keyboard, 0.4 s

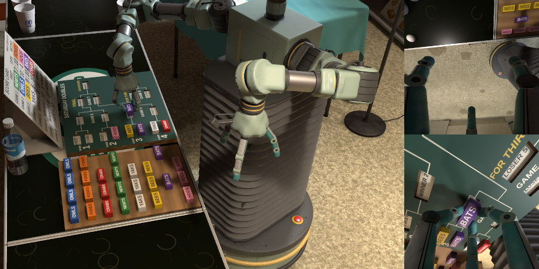R -213 1179 1604, 12 99 -4, 96 -11 27, 26, tips 0 -25 147, 16 11 145, -16 11 145. L 152 885 1013, 0 100 0, -65 0 76, 142, tips 0 82 147, 71 -41 147, -71 -41 147. Base. Camera 1928, 3 63 78, 100 -5 0

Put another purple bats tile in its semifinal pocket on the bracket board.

R> a1 f6 k1 x15 index -2 2 -1 middle 2 1 -1
